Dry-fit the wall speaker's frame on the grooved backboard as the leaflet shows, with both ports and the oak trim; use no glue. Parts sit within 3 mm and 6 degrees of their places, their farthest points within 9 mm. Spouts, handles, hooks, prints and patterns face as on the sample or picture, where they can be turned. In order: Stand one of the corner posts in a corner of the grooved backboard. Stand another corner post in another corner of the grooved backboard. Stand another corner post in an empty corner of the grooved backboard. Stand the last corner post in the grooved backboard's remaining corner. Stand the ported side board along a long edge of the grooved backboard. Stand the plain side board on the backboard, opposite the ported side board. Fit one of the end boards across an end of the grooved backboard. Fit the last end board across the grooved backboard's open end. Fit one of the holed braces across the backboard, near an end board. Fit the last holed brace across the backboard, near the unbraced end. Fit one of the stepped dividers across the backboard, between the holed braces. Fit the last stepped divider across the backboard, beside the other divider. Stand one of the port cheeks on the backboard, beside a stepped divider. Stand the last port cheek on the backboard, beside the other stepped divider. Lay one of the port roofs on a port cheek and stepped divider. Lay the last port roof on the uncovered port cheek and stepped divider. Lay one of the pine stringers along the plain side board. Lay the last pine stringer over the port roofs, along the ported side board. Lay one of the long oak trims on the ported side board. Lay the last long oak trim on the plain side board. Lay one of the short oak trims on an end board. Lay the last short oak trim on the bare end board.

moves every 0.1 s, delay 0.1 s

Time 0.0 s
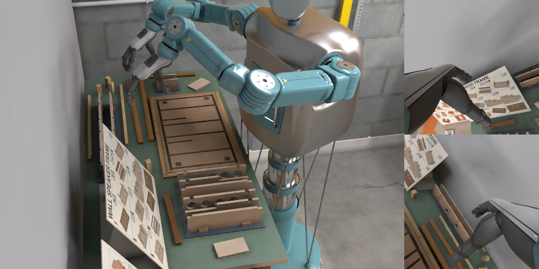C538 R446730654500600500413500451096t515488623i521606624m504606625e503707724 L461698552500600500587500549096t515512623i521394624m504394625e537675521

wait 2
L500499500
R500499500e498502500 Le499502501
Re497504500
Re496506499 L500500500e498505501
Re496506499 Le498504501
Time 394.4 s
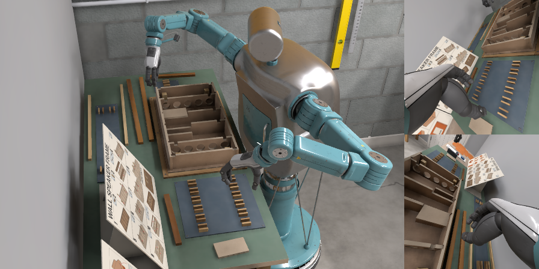C538 R455756669500600500478500402022t515528625i521565626m504565625e497730749 L531756522500600500592500461065t515493625i521413626m504413625e620731509

hold
hold
hold
hold
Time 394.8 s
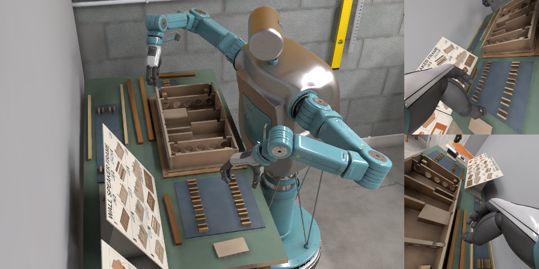C538 R455756670500600500478500402022t515528625i521565626m504565625e497730750 L531756523500600500592500461065t515493625i521413626m504413625e620731509

hold
L499504496500503500500
L498509492500507500500
L496515486500512500500
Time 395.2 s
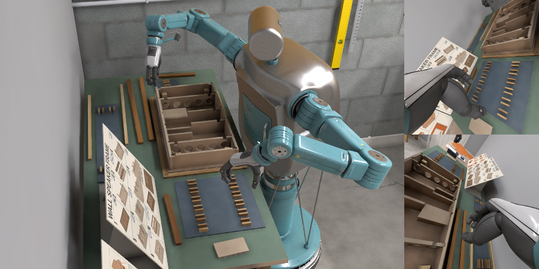C538 R455756670500600500478500402022t515528625i521565626m504565625e497730750 L531757522500600500591500458065t515493625i521413626m504413625e619731509

L495520482500516500500
L494523479500518500500
L494524479500519500500
L494524479500519500500
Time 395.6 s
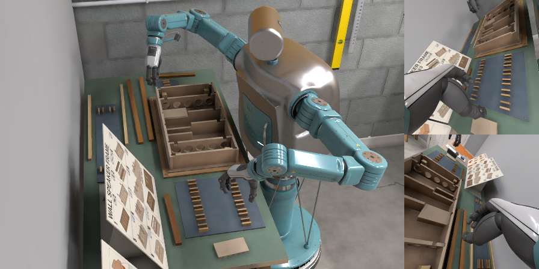C538 R455756670500600500478500402022t515528625i521565626m504565625e497730750 L529764516500600500581500441065t515493625i521413626m504413625e615731507

L494524478500519500500
L494524478499520500500
L494524479499520500500
L494524479499519500500
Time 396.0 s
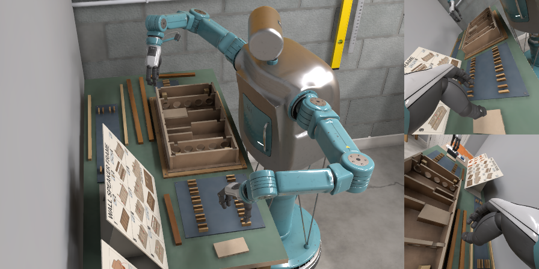C538 R455756670500600500478500402022t515528625i521565626m504565625e497730750 L526776506500600500559500419065t515493625i521413626m504413625e603732505

L494524478500519500500
L494524479500519500500
L494524481499517500500e465503500
L496523487499512500500
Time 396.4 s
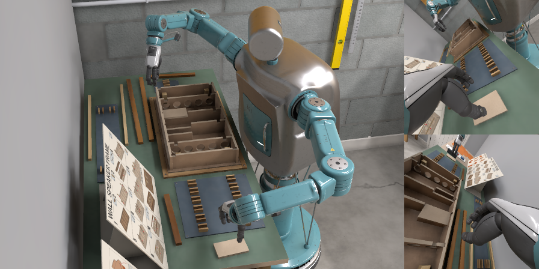C538 R455756670500600500478500402022t515528625i521565626m504565625e497730750 L524786497500600501535501406065t515493625i521413626m504413625e589734504

L498520493499506501500
L500514497
hold
hold
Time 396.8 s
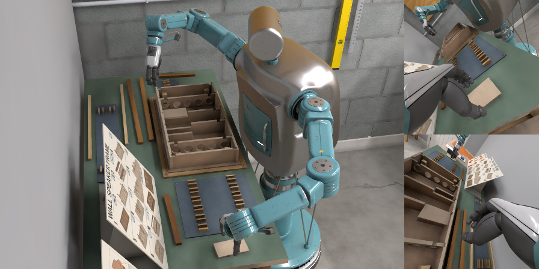C538 R455756670500600500478500402022t515528625i521565626m504565625e497730750 L523793494500600500527500404065t515493625i521413626m504413625e586735504

hold
hold
L500505501
L500510501
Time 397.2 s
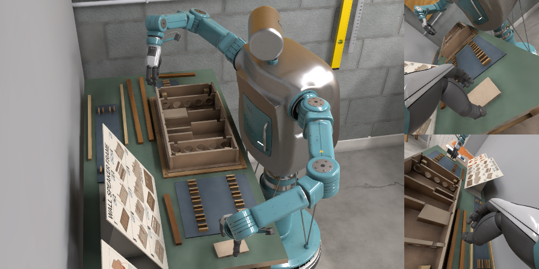C538 R455756670500600500478500402022t515528625i521565626m504565625e497730750 L523793494500600500527500404065t515493625i521413626m504413625e586736504

L501512501
L501511500
L500507500
hold
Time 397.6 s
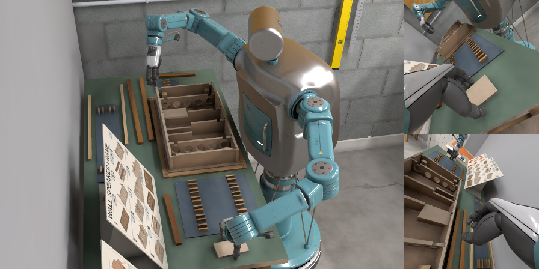C538 R456756670500600500478500402022t515528625i521565626m504565625e497730750 L523797494500600500527500404066t515493625i521413626m504413625e586737504

hold
Lt500497500i500502500m500503500
Lt500491500i500508500m500508500
Lt500494500i500503500m500502500
Lt501479498i500512499m500505499
Lt502466493i499521497m500510498
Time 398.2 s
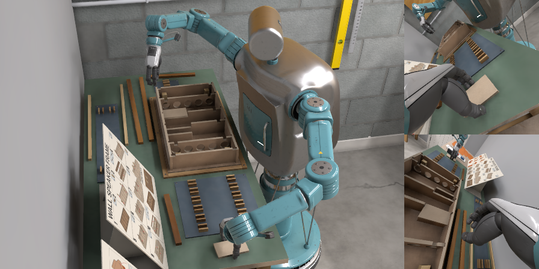C538 R455756670500600500478500402022t515528625i521565626m504565625e497730750 L523797494500600500527500404057t515489625i521417626m504417625e586737504

Lt503463490i499524495m500513497
Lt503465490i499525495m500515498
hold
Lt502468491i500523495m500513497
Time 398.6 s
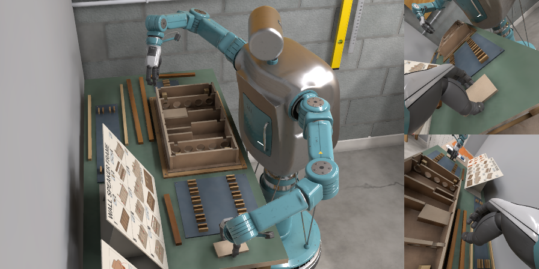C538 R455756670500600500478500402022t515528625i521565626m504565625e497730750 L523797494500600500527500404049t516483624i521420625m504419625e586737504

Lt502472493i500520497m500511498
Lt501477495i500516498m500509498
Lt500480496i499514498m500508498
L501497500t500484497i499511499m500507499
L501488500t500485498m501506499
L499474503i500511499
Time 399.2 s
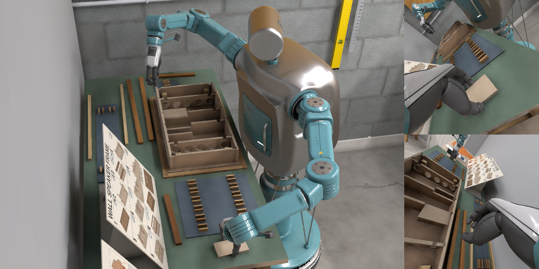C538 R455756670500600500478500402022t515528625i521565626m504565625e497730750 L523796494500600500527500404050t515484624i521420625m504419625e586737504

L497461508t501481497i500513499m500508499
L494457519500501499500t501477496i500514498e504483500
L490460530e502483500
L487471541500501500500e502488500
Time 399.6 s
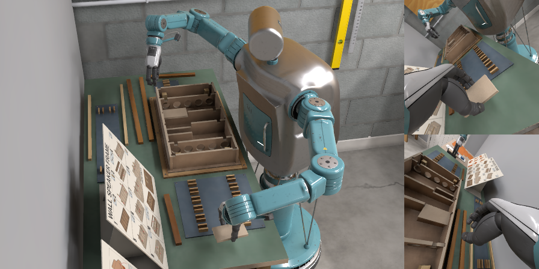C538 R455756670500600500478500402022t515528625i521565626m504565625e497730750 L521779502500600500526499404049t515485624i521421626m504420625e588730504

L485483548t502478496
L484492551501502500500
L482496553
L482498553t501479496i500513498e487495502
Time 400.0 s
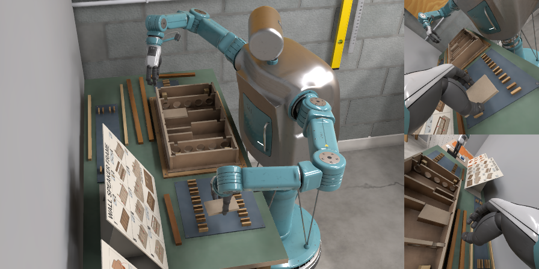C538 R455756670500600500478500402022t515528625i521565626m504565625e497730750 L514774522500600499525499403049t515485624i521421626m504420625e586729505

L483499553500501500500
L483499553
L482499553501502501500
L482498553e473496506
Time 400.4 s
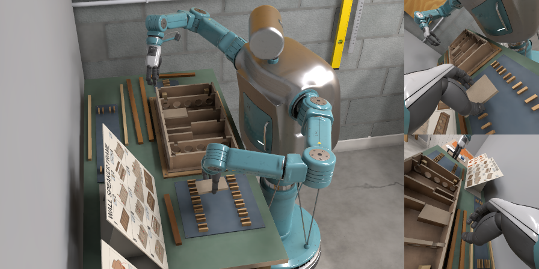C538 R455756670500600500478500402022t515528625i521565626m504565625e497729750 L507774544500600499523499403049t515485624i521421626m504420625e578727506

L483498553501501500500e471492508
L483499553500501500500e467493511
L483498553e467493513
L483498553501501501500e465494516
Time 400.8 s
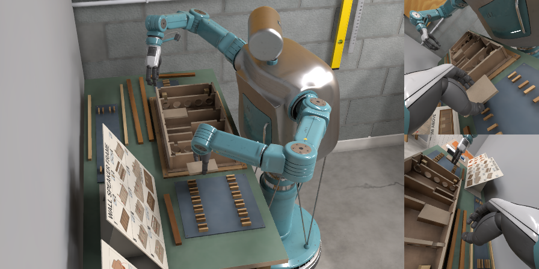C538 R455756670500600500478500402022t515528625i521565626m504565625e497730750 L500773566500600499521499402049t515485624i521421626m504420625e565724510

L483498552501502501500e463492520
L483499552e463491523
L483499553500501500500
L483499553500501500500
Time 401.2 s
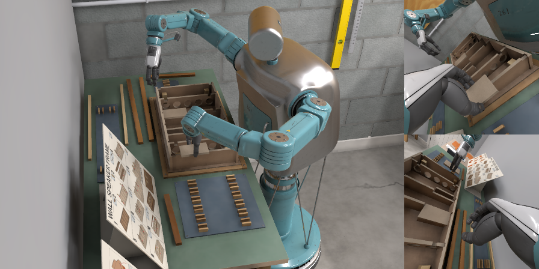C538 R455756670500600500478500402022t515528625i521565626m504565625e497730750 L493772588500600499519499402049t515485624i521421626m504420625e549721520

L483498553
L483498552501501501500e467495534
L483498553501501501500e469492538
L483499552500501501500
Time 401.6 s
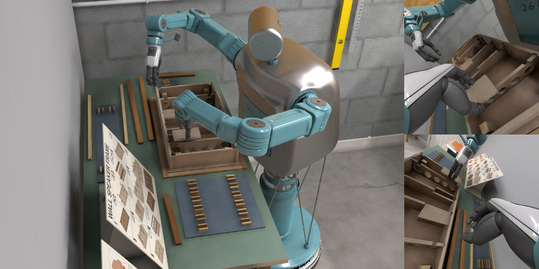C538 R455756670500600500478500402022t515528625i521565626m504565625e497730750 L486772610500600500518500402049t515485624i521421626m504420625e535718534

L483499551500501500500
L487504540
L493512523501501501500
L497514508
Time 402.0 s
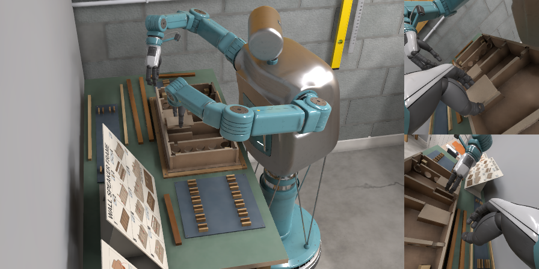C538 R455756670500600500478500402022t515528625i521565626m504565625e497730750 L480774627500600499516499401049t515485624i521421626m504420625e526720548

L499508502e499500502
Le500497501
hold
Lt502479496i499513498m501508498
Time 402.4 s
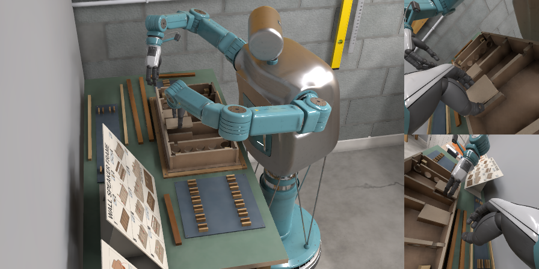C538 R455756670500600500478500402022t515528625i521565626m504565625e497730750 L480776628500600500516500401049t515485624i521421626m504420625e526720548

L500500499
hold
hold
L500503500500499501500
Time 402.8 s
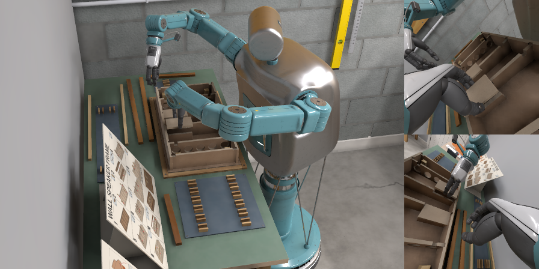C538 R455756670500600500478500402022t515528625i521565626m504565625e497730750 L480776627499600500516500401049t515485624i521421625m505420625e526720548

L501506500500498502500
L501507499
L500506499
L500505500
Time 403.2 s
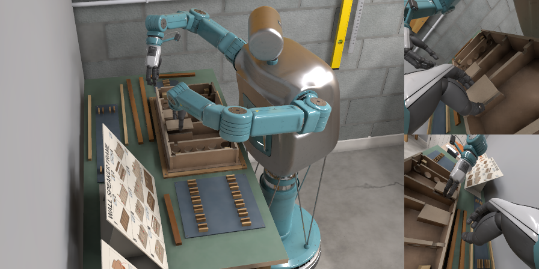C538 R455756670500600500478500402022t515528625i521565626m504565625e497730750 L480778627498600500518500402049t516485624i521421625m505420625e526721547

L500504500
L499502500
L498502500
L499503500
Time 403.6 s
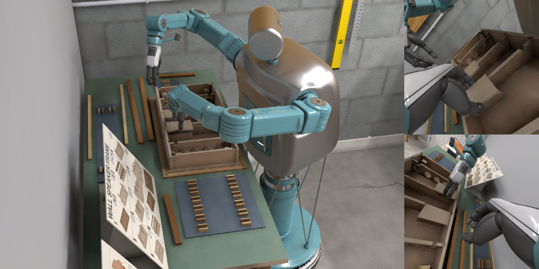C538 R455756670500600500478500402022t515528625i521565626m504565625e497730750 L480779627498600500518500402049t516485624i521421625m505420625e526721547

L500505500
hold
hold
hold
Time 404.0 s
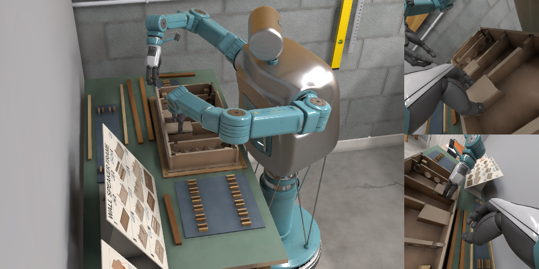C538 R455756670500600500478500402022t515528625i521565626m504565625e497730750 L480781627498600500518500402049t516485624i521421625m505420625e526722547

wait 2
L501501499504499502500
L501502497507499504500
L501502495508500504500
L502501495508500504500
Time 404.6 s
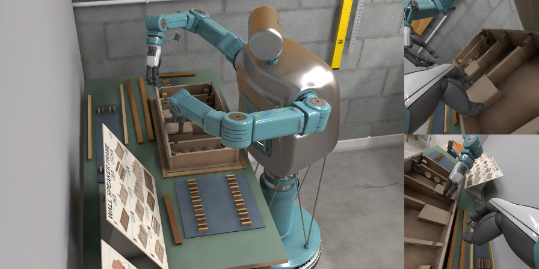C538 R455756670500600500478500402022t515528625i521565626m504565625e497730750 L480781626494599508518509402049t516485624i521421625m505420625e528725543

L502501496509500504500
L501501496509499505500
L501501496508499505500e508510487
L501501496509499505500e509512486
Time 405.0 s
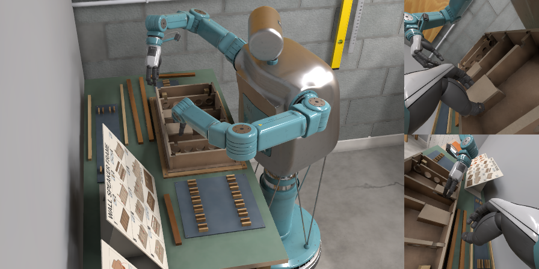C538 R455756670500600500478500402022t515528625i521565626m504565625e497730750 L480782625488598518518520404049t516485624i521421625m505420625e531730538

L502502496512500505500
L502502496513499505500
L500501499509499503500
L499500503
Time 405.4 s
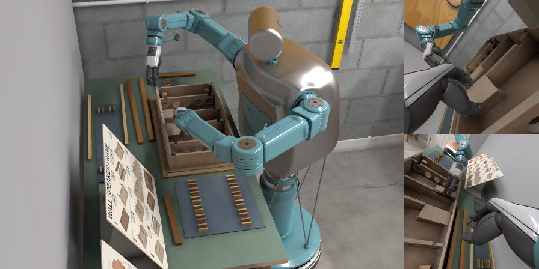C538 R455756670500600500478500402022t515528625i521565626m504565625e497730750 L481782625480592534517538409049t516485624i521421625m505420625e536739530

L499501505497500500500
L499501504492500499500
L500501504490500499500
L500501504490500498500
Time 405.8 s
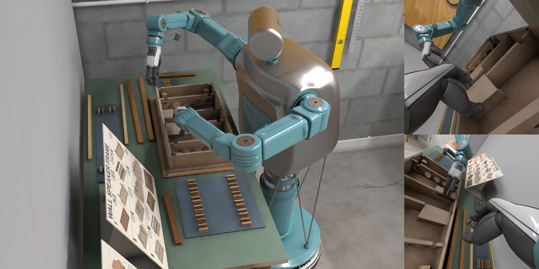C538 R455756670500600500478500402022t515528625i521565626m504565625e497730750 L480782626481595526517530406049t516485624i521421625m505420625e533734534

L500502505488500498500
L499502505486500498500e488469523
L499502504488500498500
L499501502492500499500
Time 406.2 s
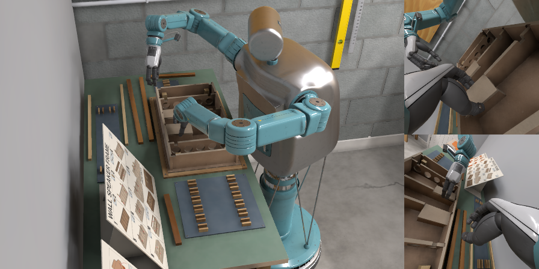C538 R455756670500600500478500402022t515528625i521565626m504565625e497730750 L480783627484598510518512402049t516485624i521421625m505420625e529723541

L500501499496500499500
L501500497497500500500
L501500498497500499500
L500501500496500499500t501477496i500514498m500508498
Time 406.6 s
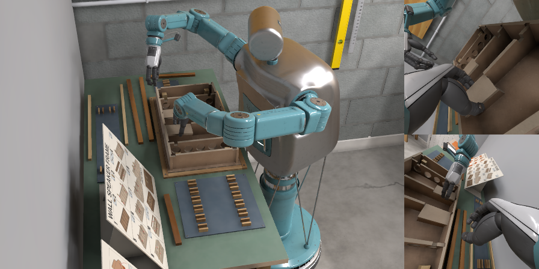C538 R455756670500600500478500402022t515528625i521565626m504565625e497730750 L480784626485599504518507402049t516485624i521421625m505420625e529721543

L499502503497500499500
L499501504498500498500
L499501502498500497500
L499502500498500495500
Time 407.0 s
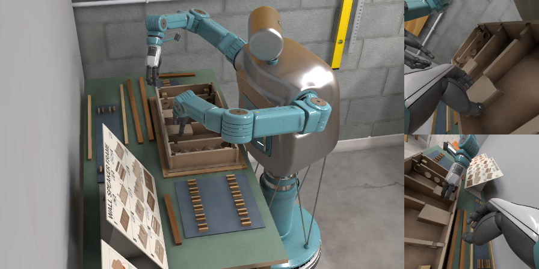C538 R455756670500600500478500402022t515528625i521565626m504565625e497730750 L480784627488599500518502402049t515485624i521421625m504420625e527721546

L498503499499500493500
L499503500501500492500
L499503500501500495500
hold
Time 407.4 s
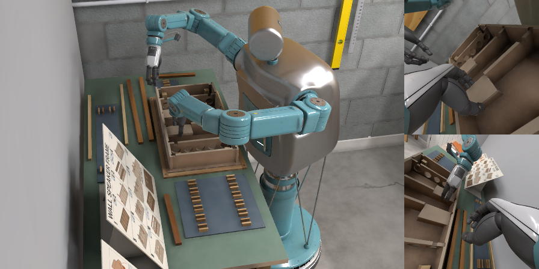C538 R455756670500600500478500402022t515528625i521565626m504565625e497730750 L480785627497600500518501402049t515485624i521421625m504420625e526723547

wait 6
L501501500t501483498i500510499m500506499
Lt500494500i500503500m500502500
L500501500t500501500i500499500m500499500
Lt500501500i500499500m500499500
Lt500501500i500498500m500498500
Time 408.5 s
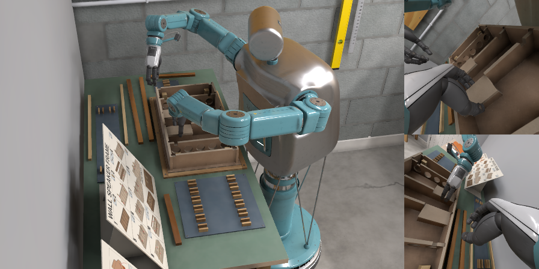C538 R455756670500600500478500402022t515528625i521565626m504565625e497730750 L480785627498600500518501402053t515487625i521419626m504419625e526724548

Lt500502500i500498500m500498500
Lt500506500i500495500m500495500
Lt500505500i500497500m500496500
Lt500503500m500499500
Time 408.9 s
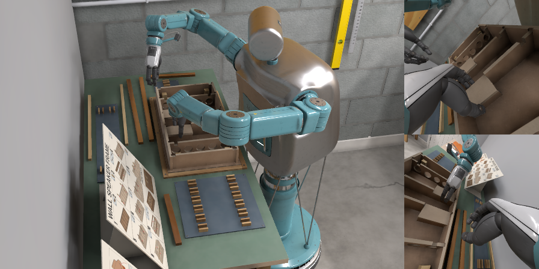C538 R455756670500600500478500402022t515528625i521565626m504565625e497730750 L480785627498600500518501402062t515492625i521415626m504414625e526724548

hold
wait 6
L501491499
L502482496500499500500t500498500i500502500m500503500
L509479482500495500500t500493500i500508500m500508500e513480483
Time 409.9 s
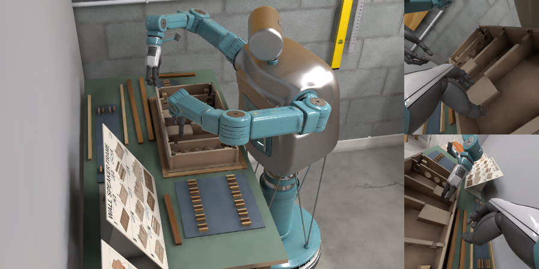C538 R455756670500600500478500402022t515528625i521565626m504565625e497730750 L480782627497600500519501402061t515492625i521415626m504416625e526722547

L516483466500491499500t500489500i500511500m500512500
L522486455500488499500t500489500i500512500m500512500
L524488451500487499500t500490500i500513500m500512500e538483458
L524489451500487499500t500490500i500506500m500505500e542482461
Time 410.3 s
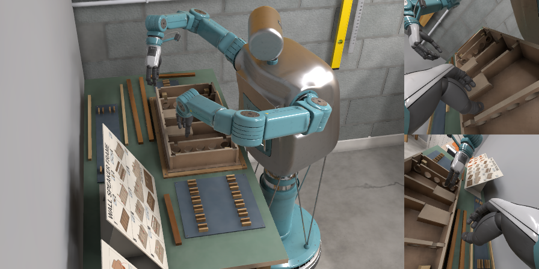C538 R455756670500600500478500402022t515528625i521565626m504565625e497730750 L488775610498600500534501406035t515480625i521430626m504430625e539714532

L523489451500487499500t500496500i500505500m500504500e546487464
L524489451500487499500t500495500m500502500e547491467
L524490450500487499500t500497499i500504499e551494469
L524490450499487499500t501490497i499506498m500504499
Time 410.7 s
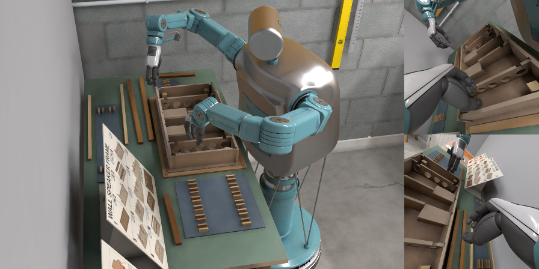C538 R455756670500600500478500402022t515528625i521565626m504565625e497730750 L498771590498600500551501414023t515473625i521435626m504434625e559709517

L524490451499487499500t500499500i500499500m500501500
L523489451500487499500
L524489451500487499500i500497501e555507484
L524489450499487499500m500499500
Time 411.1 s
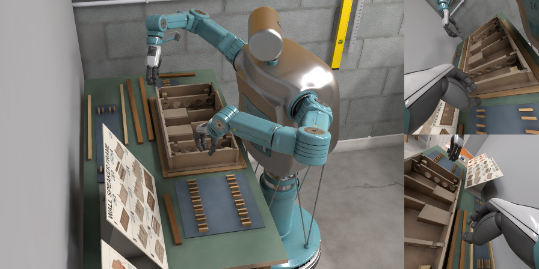C538 R455756670500600500478500402022t515528625i521565626m504565625e497730750 L508766569499600500567501425021t515472625i521435625m504435625e581712508

L524489451499487499500
L523489451500487499500
L523489450500487499500
L524489450499487499500
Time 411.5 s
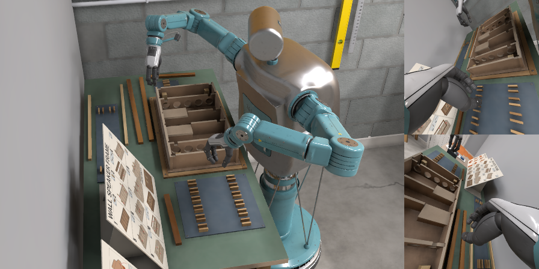C538 R455756670500600500478500402022t515528625i521565626m504565625e497730750 L518762549499600501579501439022t515472625i521435626m504435625e602720506

L524489451499487499500
L522489452499487500500
L521490454500487499500
L517492463500490499500
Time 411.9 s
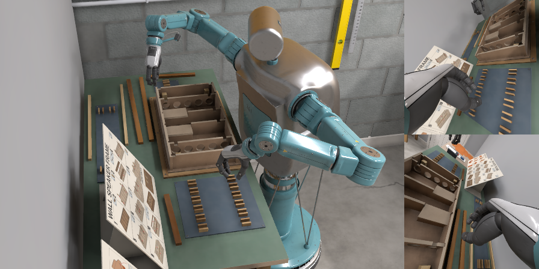C538 R455756670500600500478500402022t515528625i521565626m504565625e497730750 L527758531499600500588501453022t515472625i521435626m504435625e614726507

L512494475499493499500
L506497487
hold
L499500499500500500500
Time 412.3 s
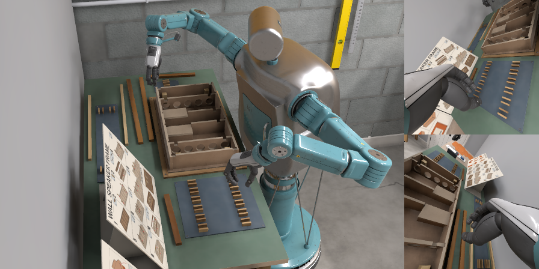C538 R455756670500600500478500402022t515528625i521565626m504565625e497730750 L531756522500600500592500461022t515472625i521435626m504435625e620730509

L499500500
hold
hold
B498497502
B495490507
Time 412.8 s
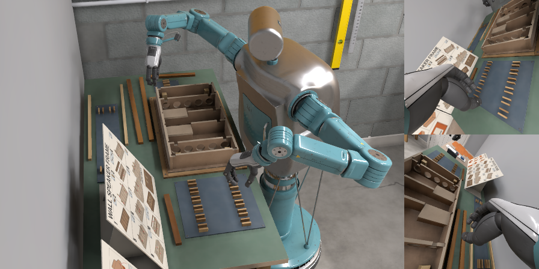C538 R455756670500600500478500402022t515528625i521565626m504565625e497730750 L531756522500600500592500461022t515472625i521435626m504435625e620730509

B490479514
B485467522
B481457529
B478450534
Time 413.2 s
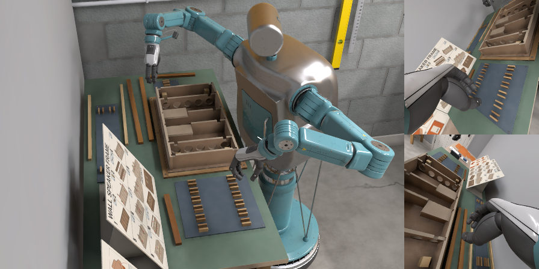C538 R453756676500600500484500401022t515528625i521565626m504565625e490730758 L538756533500600500594500467022t515472625i521435626m504435625e627730526

B476445537
B475442539
B475441540
B476443539
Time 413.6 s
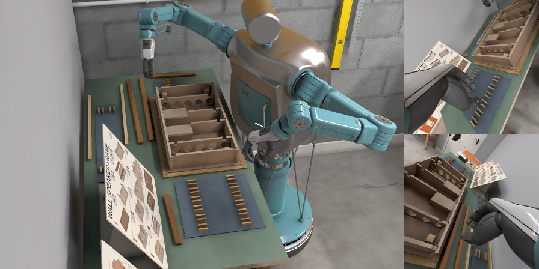C538 R448756687500600500496500400022t515528625i521565626m504565625e475730773 L549756556500600500598500478022t515472625i521435626m504435625e639730558

B477447536
B479454532
B483462526
B487471520
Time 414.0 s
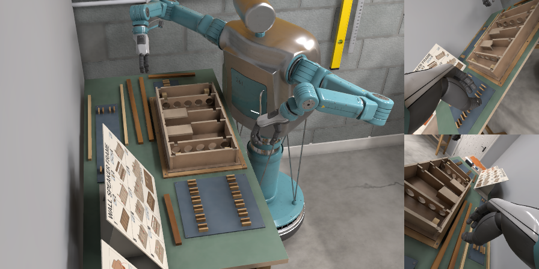C538 R443756697500600500506500400022t515528625i521565626m504565625e461730784 L556756575500600500599500488022t515472625i521435626m504435625e645730587

B492482513
B497493505
hold
hold
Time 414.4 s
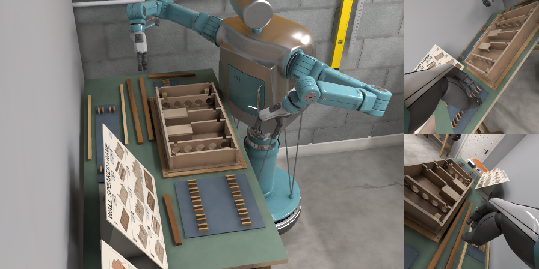C538 R441756698500600500508500400022t515528625i521565626m504565625e457730787 L558756579500600500599500490022t515472625i521435626m504435625e646730593

hold
hold
hold
hold
R496502500499503500500t500501500i500499500m500499500
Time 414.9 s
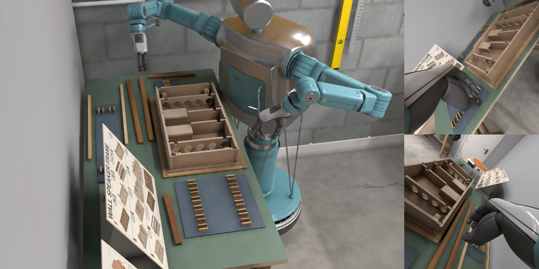C538 R442756698500600500508500400022t515528625i521565626m504565625e457730786 L558756579500600500599500490022t515472625i521435626m504435625e646730593

R490505500499507501500
R483509500498512502500
R478512499497516502500
R475513499497519503500
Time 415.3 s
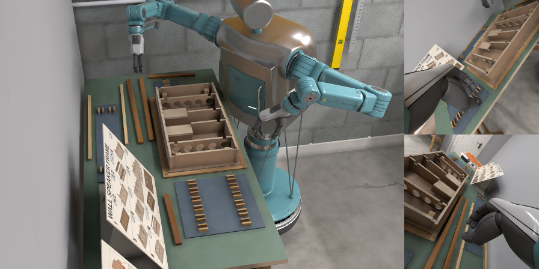C538 R435760698498600497492497400020t515529625i521564626m504564625e458732788 L558756579500600500599500490022t515472625i521435626m504435625e646730593

R474513499497519503500
R474513498496519503500
R474513498496519503500
R474514499496520503500
